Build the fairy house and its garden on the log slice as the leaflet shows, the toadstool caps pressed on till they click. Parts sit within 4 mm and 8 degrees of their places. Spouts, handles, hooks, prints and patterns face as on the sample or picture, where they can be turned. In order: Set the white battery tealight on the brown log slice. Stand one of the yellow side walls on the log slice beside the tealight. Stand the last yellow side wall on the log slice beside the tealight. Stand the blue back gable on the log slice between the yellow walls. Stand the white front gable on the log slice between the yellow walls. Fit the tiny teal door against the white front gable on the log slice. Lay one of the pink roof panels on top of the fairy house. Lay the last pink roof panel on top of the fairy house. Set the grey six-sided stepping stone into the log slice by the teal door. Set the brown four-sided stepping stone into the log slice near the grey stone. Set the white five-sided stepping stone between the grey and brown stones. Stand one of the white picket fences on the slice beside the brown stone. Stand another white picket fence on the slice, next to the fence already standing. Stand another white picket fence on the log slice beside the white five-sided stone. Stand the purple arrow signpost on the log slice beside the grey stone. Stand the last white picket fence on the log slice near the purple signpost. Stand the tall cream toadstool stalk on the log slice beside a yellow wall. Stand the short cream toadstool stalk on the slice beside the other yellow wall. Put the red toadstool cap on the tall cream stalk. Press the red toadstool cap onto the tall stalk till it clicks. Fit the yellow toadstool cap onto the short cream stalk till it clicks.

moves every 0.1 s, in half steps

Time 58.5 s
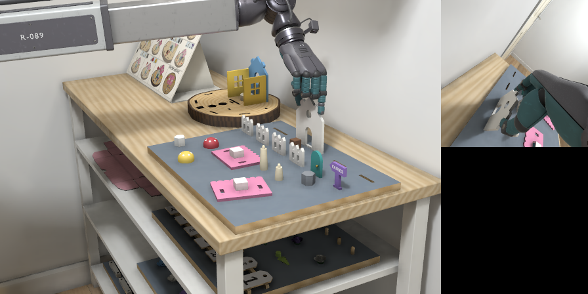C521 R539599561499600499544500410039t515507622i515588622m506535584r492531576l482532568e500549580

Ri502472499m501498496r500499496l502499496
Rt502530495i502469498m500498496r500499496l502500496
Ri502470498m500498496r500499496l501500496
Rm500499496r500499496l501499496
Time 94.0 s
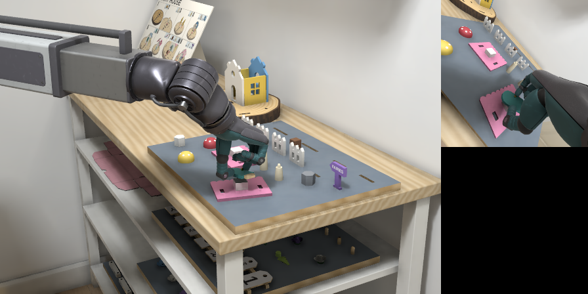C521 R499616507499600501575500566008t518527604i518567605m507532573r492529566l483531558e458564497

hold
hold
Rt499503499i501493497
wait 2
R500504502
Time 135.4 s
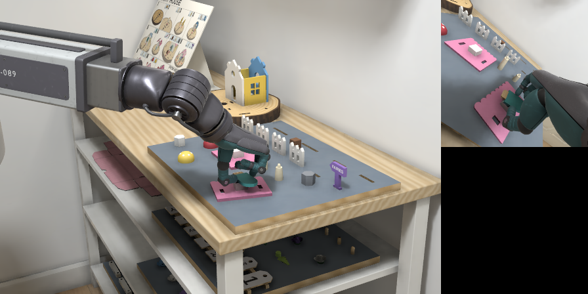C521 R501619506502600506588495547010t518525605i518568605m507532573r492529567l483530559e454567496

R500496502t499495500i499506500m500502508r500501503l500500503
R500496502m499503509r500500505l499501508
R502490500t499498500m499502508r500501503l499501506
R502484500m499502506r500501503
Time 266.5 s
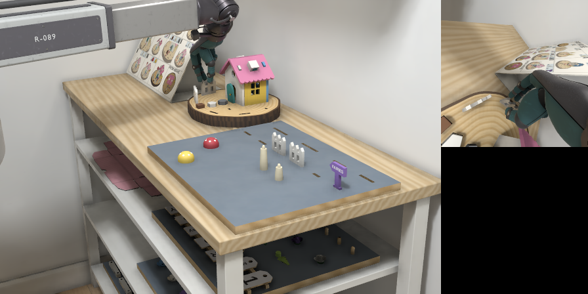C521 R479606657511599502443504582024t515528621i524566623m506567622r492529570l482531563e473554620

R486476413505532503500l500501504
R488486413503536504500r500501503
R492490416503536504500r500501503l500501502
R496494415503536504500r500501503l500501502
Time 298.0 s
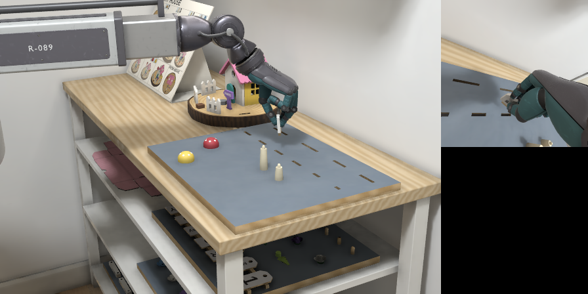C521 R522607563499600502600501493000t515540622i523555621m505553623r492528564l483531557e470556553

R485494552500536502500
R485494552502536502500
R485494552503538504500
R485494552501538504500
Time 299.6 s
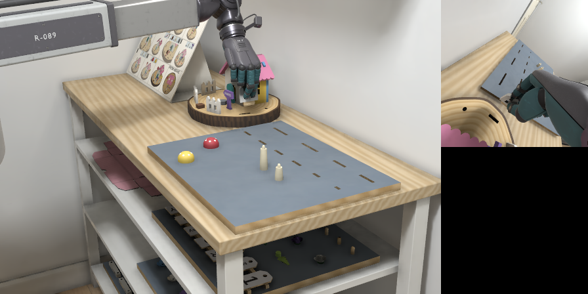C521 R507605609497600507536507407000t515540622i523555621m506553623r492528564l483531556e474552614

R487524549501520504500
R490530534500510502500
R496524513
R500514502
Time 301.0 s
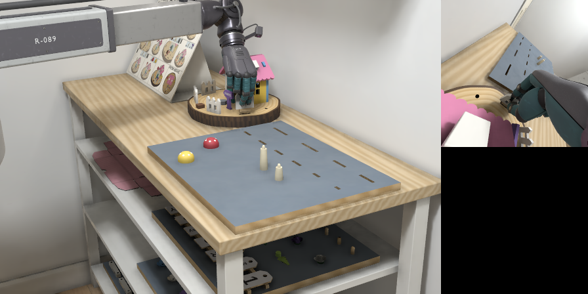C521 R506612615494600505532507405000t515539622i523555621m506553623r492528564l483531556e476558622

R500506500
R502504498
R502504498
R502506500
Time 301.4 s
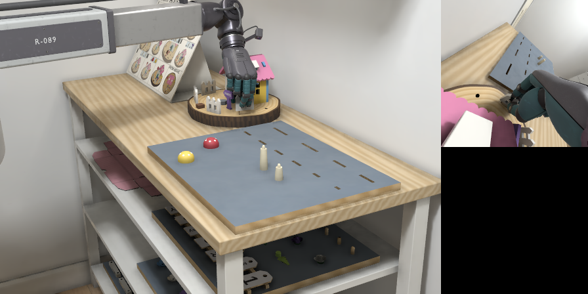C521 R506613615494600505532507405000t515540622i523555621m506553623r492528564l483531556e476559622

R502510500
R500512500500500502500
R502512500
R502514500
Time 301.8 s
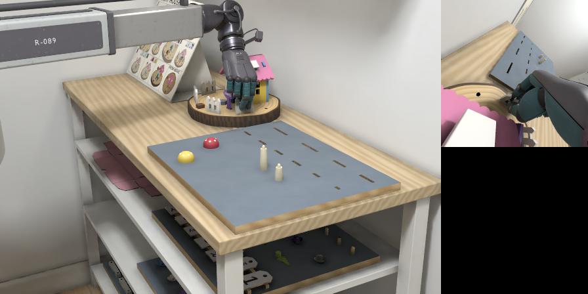C521 R505614615494600505532507405000t514540622i523554621m506553623r492528564l483531556e476561623

R502514500
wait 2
Rt500511496i499496499m500494498
R502504500t500503499i500499499m500499499r500500499
Rt500499500i500501500m500501500r500500501
R502502500r499500500
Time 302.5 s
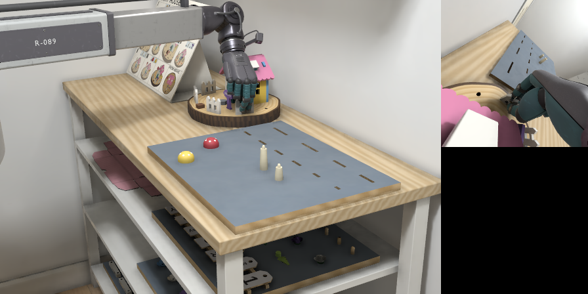C521 R505615615493600505532507405001t514538622i523555621m506554623r492528565l483531556e476562622

Rm500501500r500500499
R502496500t500500499i500501500r500500499
R502484500t500497499i500504501m500503499
R502470498t500493500i500507502m500509499r500500503l500500502
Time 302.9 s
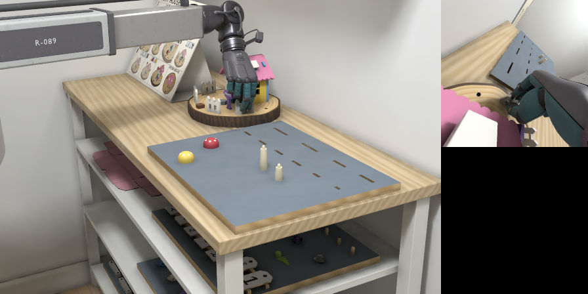C521 R506614615493600505532507405005t514536621i523557622m506556624r492528565l483531557e476560622

R502454491t501494500m500509498r499502506l499500508
R505444483t501498501i500503501m500505500r499502507l499500506
R504454479r499501505l499501509
R502470477m500499500r500501503l500501505
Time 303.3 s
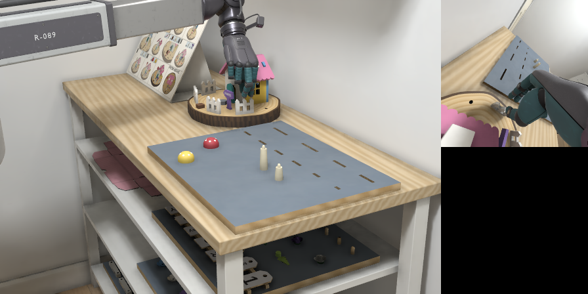C521 R506604613493600505532507405017t515531622i523563623m506564623r492530571l482531563e477551620

R501486486m500499500r500501503l500502504
R503496493m500499500r500501503l500501502
Rr500501503l500501502
R502500500
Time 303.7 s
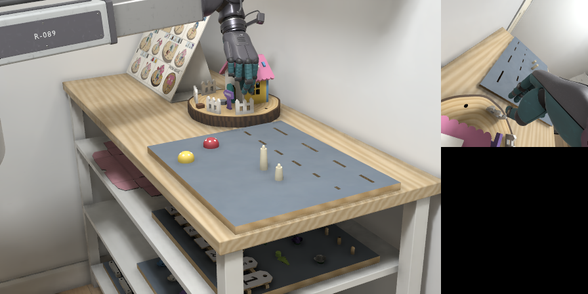C521 R506602610493600505532507405015t515532622i523563623m506563623r492531576l482532568e477550618

R501498496t500499500i500501500m500501500r500500502l500500503
R503490481500498500500t500495500i500505500m500505500
R505480460500494498500t500492500i500509500m500508500
R505480432500486498500
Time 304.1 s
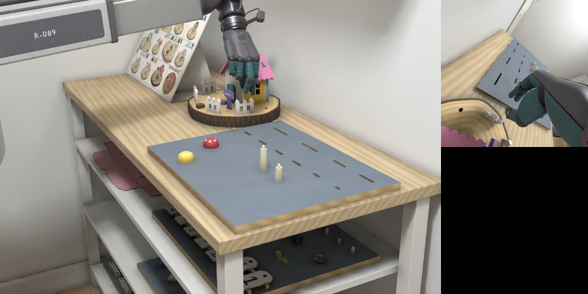C521 R507599606494600505534507406024t515528622i523567623m506567623r492531578l481532570e476548614

R506486411500480498500i500504500
R506492401499476496500
R505496397499474496500
R507498397499474496500
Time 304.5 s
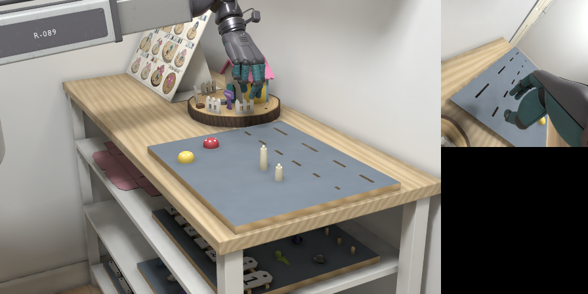C521 R508597585495600504550506414032t515524622i523571623m506571623r492531579l481532571e471547593

R507500397497472494500
R507502397497472494500
R507504397497474496500
R507508397497474496500
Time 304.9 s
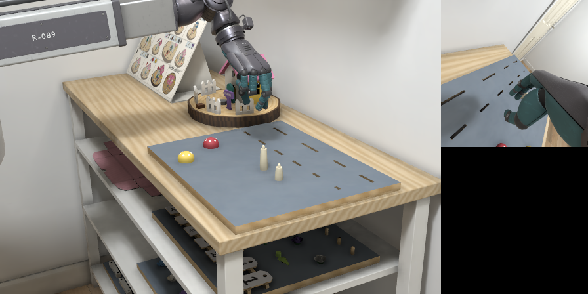C521 R509597562497600502567504426032t515524622i523571623m506571623r492531579l481532571e466548571

R507510399497474496500
R507514399497474496500
R508520403497476496500
R506528424499484496500
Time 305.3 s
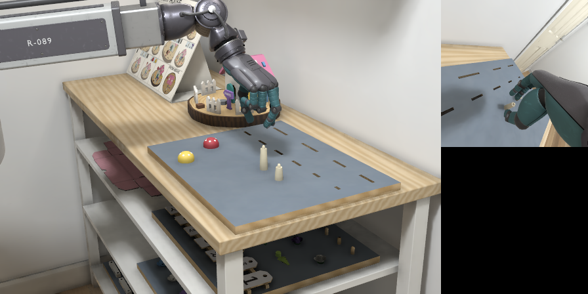C521 R511601540499600501581501441032t515524622i523571623m506571623r492531579l481532571e462551549

R505534450500492498500
R503532475
R501524494
hold
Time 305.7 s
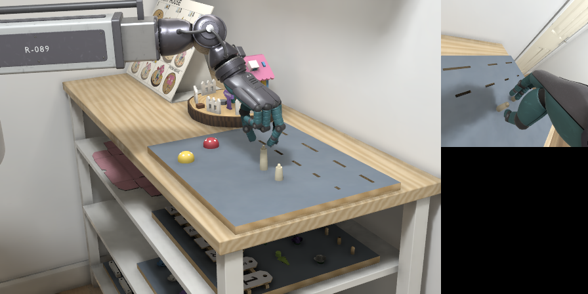C521 R511607533500600501583501444032t515524622i523571623m506571623r492531579l481532571e461556542

hold
R502502502
hold
hold
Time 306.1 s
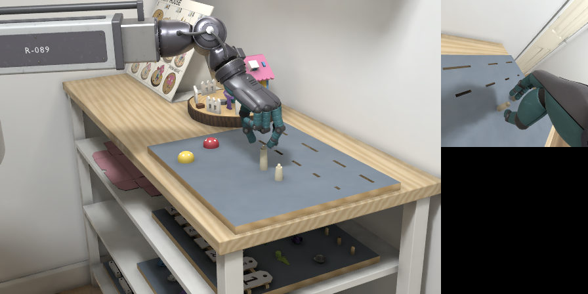C521 R511607533500600501583500444032t515524622i523571623m506571623r492531579l481532571e461557543

hold
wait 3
R500508500t500504500i500495500m500497500
R500518500t500505499i500495499m500498500r500500499l501500500
R502522502t501511498i500492499m500495499r500499497l501500498
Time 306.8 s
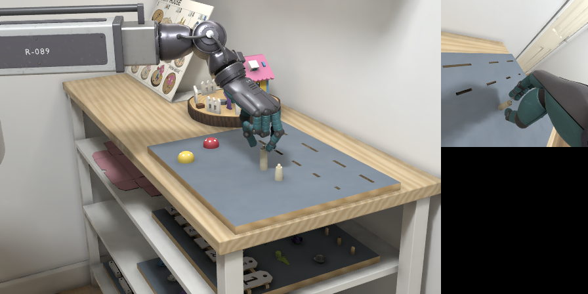C521 R511610533500600501583501444024t515528622i523567623m506569623r492531578l482532570e461558543

R502518502t500501500i500499500m500498500r500500499l501500500
R502514500t500502500i500499500
R502510500t500496501i500502500
hold
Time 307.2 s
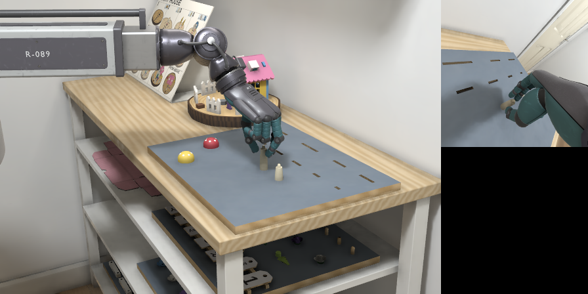C521 R511613533500600501583500444021t515531622i523565623m506567623r492531578l482532570e462561543

Rt500498500
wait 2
Rt500504500i500497500m500497500
Rt500505500i500496500m500495500
Ri500495500m500495500
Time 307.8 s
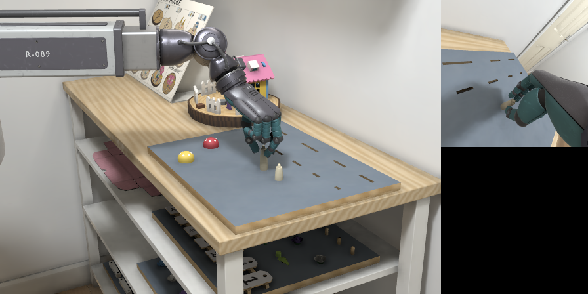C521 R511613533500600501583500444016t515532622i523563623m506563623r492531578l482532570e462561543

Rt500504500i500495499m500495500
Rt500504500i500495499m500495500
Rm500495500
Rt500504500i500499500m500495500
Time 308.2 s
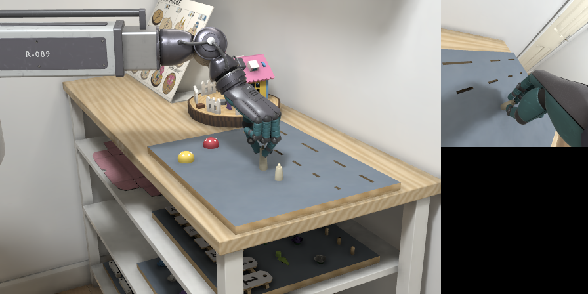C521 R511613533500600501583500444008t515535622i524559622m506559623r492531578l482532570e462561543

Rt500499500i500499500m500500499
R500502500i500497499m500501499
Ri500496499
Rt500504499i500501500m500499500
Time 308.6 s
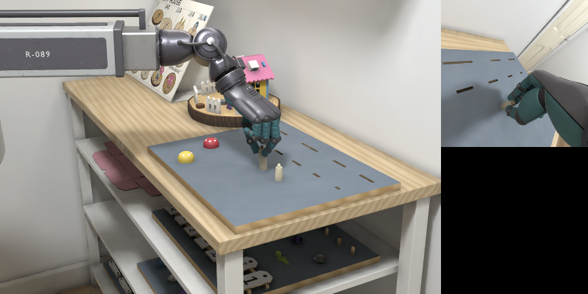C521 R511613533500600501583500444009t515534622i524556621m506559622r492531578l482532570e461561543

Rt501509497i499500500m500497499r500499498l500500499
Rt500507498i500501500r500499496l501500497
Ri500498500m500496499l501499496
Rt500506498i500496499r500499496l502499496
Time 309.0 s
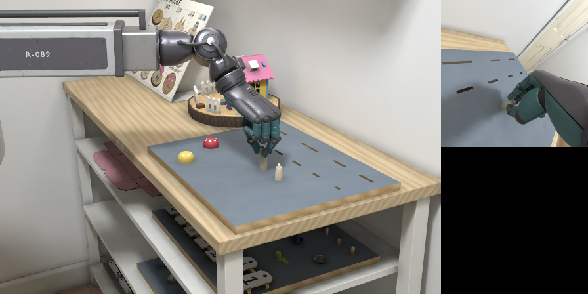C521 R511613533500600501583500444007t516537622i524558622m506559623r492530575l482531567e461561543

Ri499496499m500495498r500499496l501499496
Rt500507498r500499496l501500496
Rr500499496l501500497
Rr500499496l501500497
R502492502t500508497r500499496l501500497
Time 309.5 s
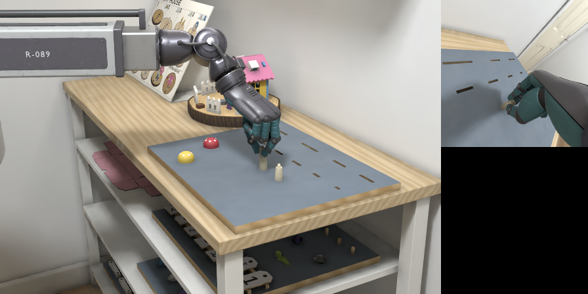C521 R511613533500600501583500444006t516536622i523557622m507558623r492529570l483531561e461561543

R500476502m499495498r500499496
R491462518500496500500r500500496l500500498
R478456545500492500500
R473456570498486500500
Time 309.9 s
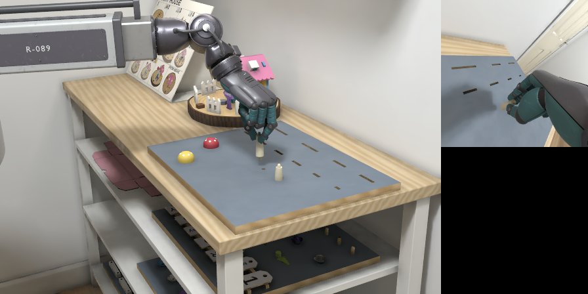C521 R510607536500600500584500446006t515537622i523557622m506558623r492528566l483530558e459555546

R480460587498476500500t500509497i499496499m500494498r499500497l501501499
R486464596500468500500m500494497
R486466598500466500500
R484470599498466500500
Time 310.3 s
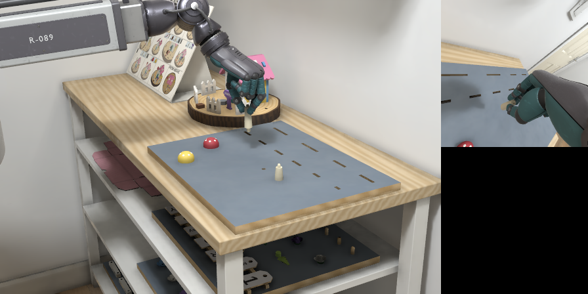C521 R504597558500600499594499466005t515537622i523557622m506558622r492528564l483531557e453548558

R482472599500466500500
R478474598500466500500
R471474597500466500500
R467476596500466502500
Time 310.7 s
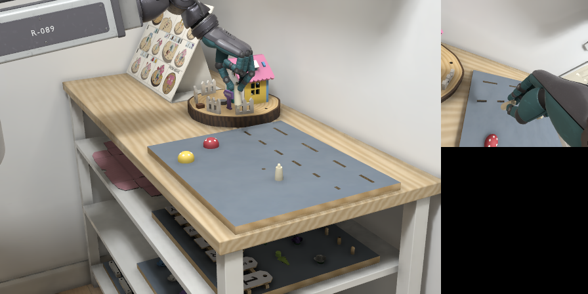C521 R499590580501600497600498491005t515537622i523556622m506558622r492528564l483531557e447543570

R465476594500466502500
R465476596498466500500
R465478596498464500500
R469480595500462502500
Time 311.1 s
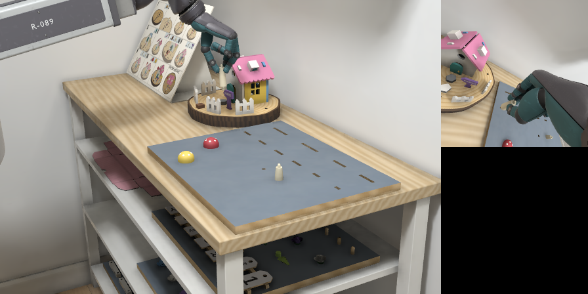C521 R491585601502600496599499517005t515537622i523556622m506558622r492528564l483531557e442539582

R475482596500464502500
R484484597500464502500
R492484597500462502500
R502486599498462502500
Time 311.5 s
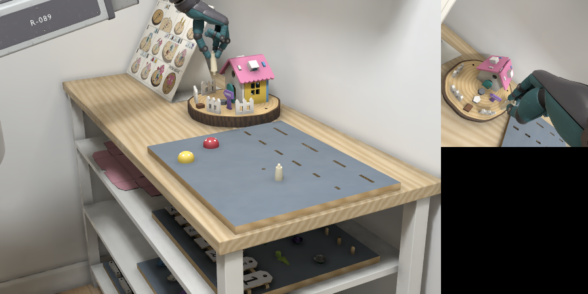C521 R486581622502600495590501544005t515537622i523556622m506558622r492528564l483531557e442535594

R513488601498464502500
R519492602500464502500
R523496601500464502500
R529500600500464502500
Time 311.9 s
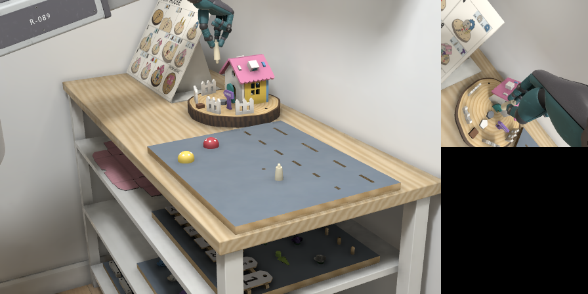C521 R489579644502600493575503567005t515537622i523556622m506558622r492528564l483531557e450532610

R533504602500464502500
R535514597500470502500
R535530591500478500500
R529554568500486500500
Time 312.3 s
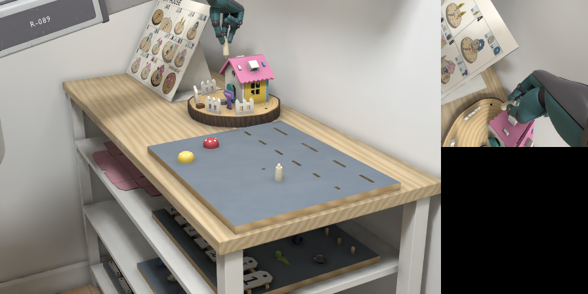C521 R495582666502600493558505582005t515537622i523556622m506558622r492528564l483531557e463534628

R516584532
R509592504
R507580495
R505558495502500500500
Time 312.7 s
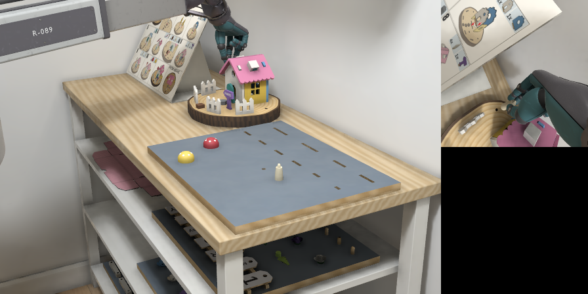C521 R497600670502600493556505583005t515537622i523556622m506558622r492528564l483531557e465549631

R501534496
R502516498
hold
hold
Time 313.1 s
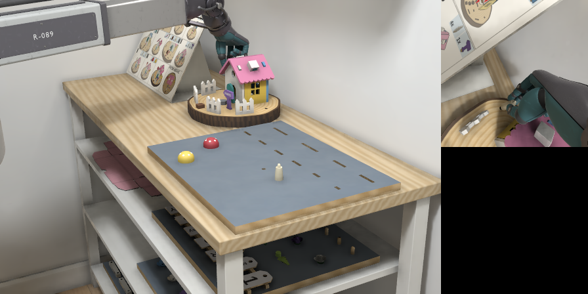C521 R497605670502600493555504583005t515537622i523556622m506558622r492528564l483531557e465554631

hold
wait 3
R502502500498500500500
R502504502496500503500
R502504502496500503500
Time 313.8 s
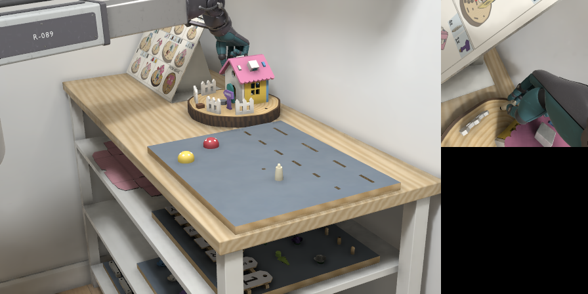C521 R497606670501600492555506583005t515537622i523556622m506558622r492528564l483531557e466554632

R502504500
R502504498
R502504498
R502506498
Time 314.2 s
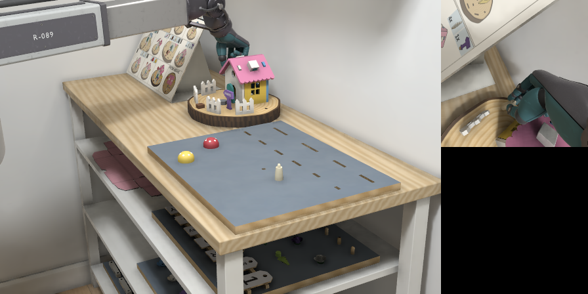C521 R497607670501600491555507583005t515537622i523556622m506558622r492528564l483531557e466554632

R502508500
R502508498
R503510495
R503514495i500498500m500494498
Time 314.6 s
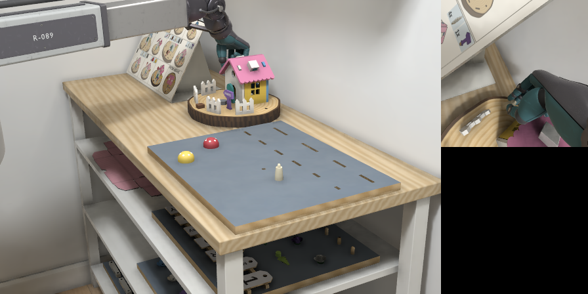C521 R498608670501600491555506583005t515537622i523556622m506557622r492528564l483531557e466556632

R503516495
R503514495
hold
hold
Rt500510496i499497499m499493497l500500501
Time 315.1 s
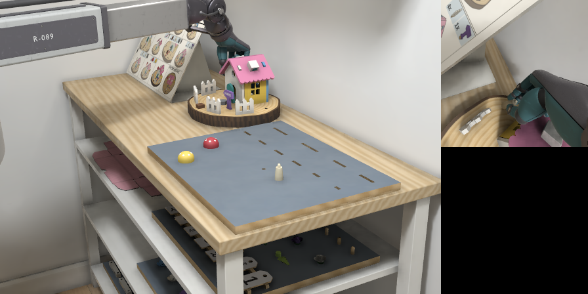C521 R498610669501600491555506583005t515537622i524557622m506557622r492528564l483531557e466557631

R499508496t501517493i499493498m499490495r500501499
R495508493t501519492i498492497m499489494
R492506491
R492506489i498491497m500490495l501500500
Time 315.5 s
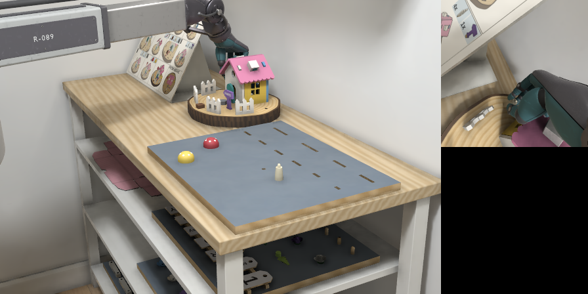C521 R497610668502600491555506583004t516538621i524557622m505556622r492529564l482531557e465557631

R492504489
R492504489498500502500
R490504488t500516493i497489497
R488504488
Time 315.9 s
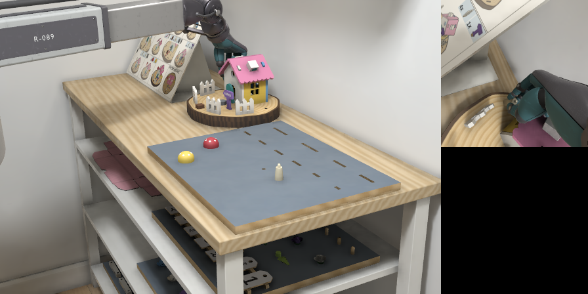C521 R496610667501600491556506583004t516539621i524558622m505558622r492529564l483531557e464557629

R488504488
R490504488
R490504488
R489504486
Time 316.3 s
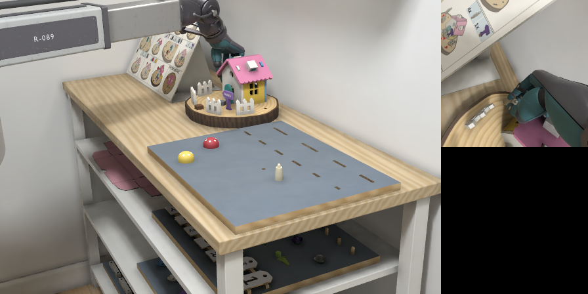C521 R494610665501600492556506583004t516539621i524558622m505558622r492529564l483531557e462557627

R487506486
R489504486
R490504488
R490504488
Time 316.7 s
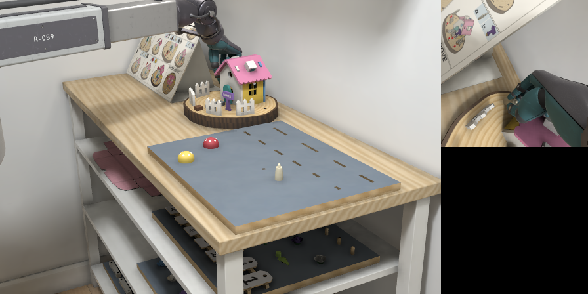C521 R492610663501600492556506583004t516539621i524558622m505558622r492529564l483531557e460557626

R489504486
R489506486m500487494
R489506486t502519491m500488495
R489504486
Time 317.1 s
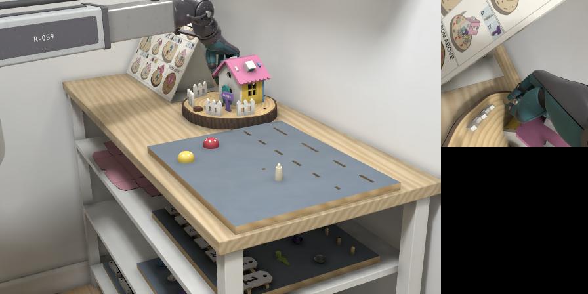C521 R490610662501600492556506583004t516540621i524558622m505559623r492529564l483531557e458557624

R489506486
R489506486
R489506486
R489506486
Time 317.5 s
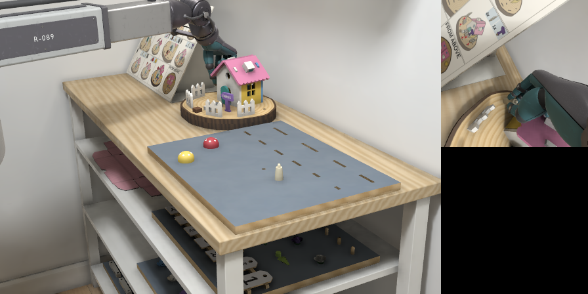C521 R488610660501600492555506583004t516540621i524559622m505559623r492529564l483531557e457557622

R489506486
R489506486
R489508484
R489508484
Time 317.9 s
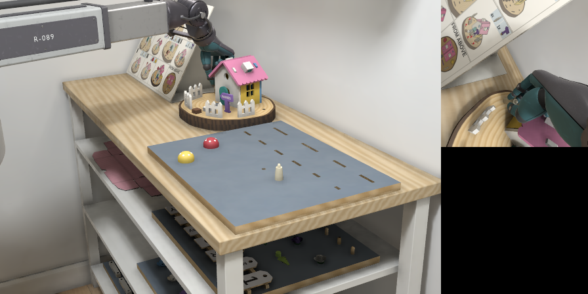C521 R486610658502600492555506583004t515540621i524559622m505559623r492529564l483531557e455557620

R489508486
R489508486
R489508484
R489508484
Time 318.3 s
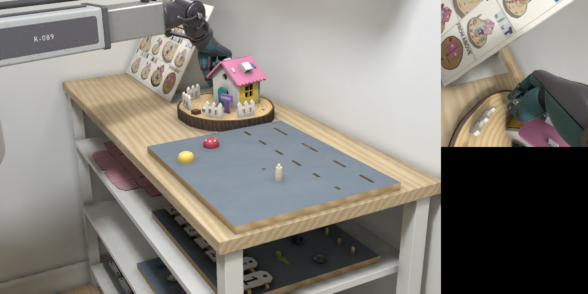C521 R484610656502600492555506583004t515540621i524558622m505559623r492529564l483531557e453557619

R489508486
R491510485
hold
R496512491
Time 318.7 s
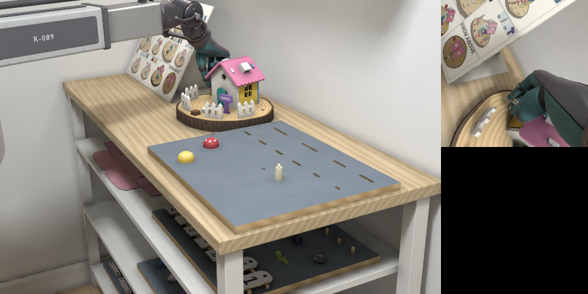C521 R483610655502600492555506583004t515540621i524558622m505560623r492529564l483531557e452557617

hold
hold
R501510496
R504508499t503517493m500487495
R507508503
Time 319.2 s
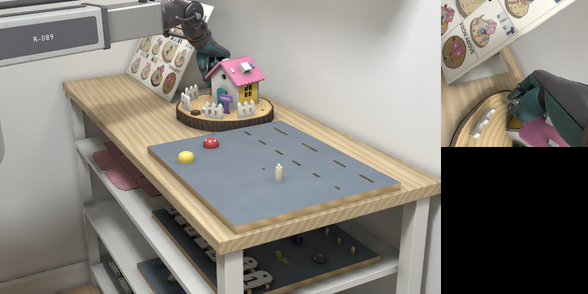C521 R484610656501600492555506583004t515539621i524557622m505558623r492529564l483531556e452557618

R511506504t503517492i498491497m500489495
R513506506
R514506508i498493498m501491496
R516506509
